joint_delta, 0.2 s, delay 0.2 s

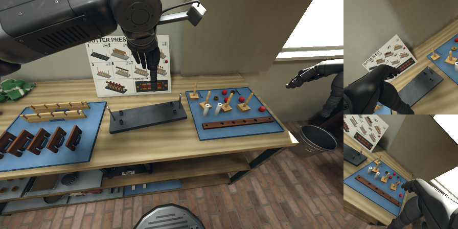R joints 4 82 48 119 88 -98 24, 367 -440 258, 0 1 -100, 100 0 0, 96, tips 15 -12 123, 21 106 124, 4 106 125, -13 107 122, -28 104 102. L joints 118 17 -79 97 74 -97 78, 502 -13 274, 0 1 -100, -100 0 0, 96, tips 15 12 123, 21 -106 124, 4 -106 125, -13 -107 122, -28 -104 102. Torso joints 192. Base. Head -8 40. Camera 148 -20 493, 65 -10 -75, -13 -99 1

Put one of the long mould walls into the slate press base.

R500501499500500500499500 L500501500500500500500500 B499499496
